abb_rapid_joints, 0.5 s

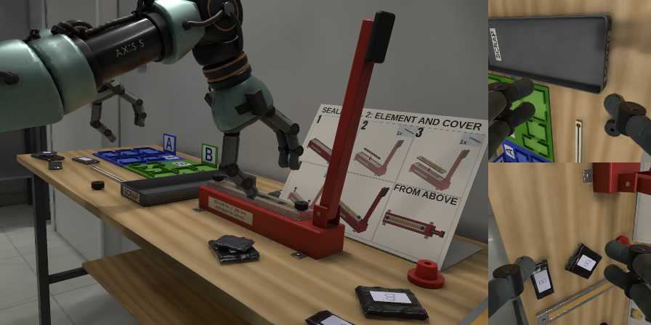R joints -14 12 128 6 -86 7, 430 -282 189, 47 -4 -88, 88 1 47, 59, tips 0 -39 145, 12 38 146, -12 38 146. L joints -14 9 128 4 -86 5, 431 267 189, 47 5 -88, -88 1 -47, 59, tips 0 39 145, 12 -38 146, -12 -38 146. Torso joints 861. Base. Camera 33 -741 324, 60 78 -19, 80 -60 4
T_ROB_R: MoveAbsJ [-14.3,11.8,128.4,6.1,-85.9,6.7], vmax, fine, tool0;
T_ROB_R: g_MoveTo 59.3;
T_ROB_R: Set_thumb [0.0,-38.7,145.4];
T_ROB_R: Set_index [11.5,37.7,146.4];
T_ROB_R: Set_middle [-11.5,37.7,146.4];
T_ROB_L: MoveAbsJ [-14.3,8.6,128.1,3.6,-85.8,4.9], vmax, fine, tool0;
T_ROB_L: g_MoveTo 59.2;
T_ROB_L: Set_thumb [0.0,38.5,145.3];
T_ROB_L: Set_index [11.5,-37.8,146.5];
T_ROB_L: Set_middle [-11.5,-37.8,146.5];
Set_torso [861.0];
Set_base [0.0,0.0,0.0];

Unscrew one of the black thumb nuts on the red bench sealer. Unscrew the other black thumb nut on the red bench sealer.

T_ROB_R: MoveAbsJ [-14.2,10.7,128.5,5.2,-86.3,6.0], vmax, fine, tool0;
T_ROB_R: g_MoveTo 59.7;
T_ROB_R: Set_thumb [0.0,-38.8,144.9];
T_ROB_R: Set_index [11.5,38.1,146.4];
T_ROB_R: Set_middle [-11.5,38.1,146.4];
T_ROB_L: MoveAbsJ [-14.3,9.6,127.9,4.5,-85.6,5.6], vmax, fine, tool0;
T_ROB_L: g_MoveTo 59.5;
T_ROB_L: Set_thumb [0.0,38.8,145.4];
T_ROB_L: Set_index [11.5,-38.1,146.5];
T_ROB_L: Set_middle [-11.5,-38.1,146.5];
Set_base [0.0,-55.2,3.1];
